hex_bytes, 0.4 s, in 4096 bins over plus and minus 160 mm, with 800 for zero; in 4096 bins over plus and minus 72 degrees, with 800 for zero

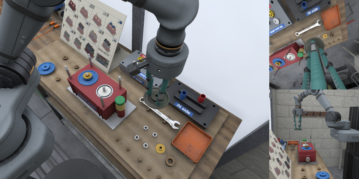R 85 475 324, 0 100 0, 91 0 -41, 38. Base. Camera 1560, 2 81 59, 100 -2 0

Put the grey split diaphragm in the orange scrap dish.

7D4BF5A398087FF86FBA0800800800
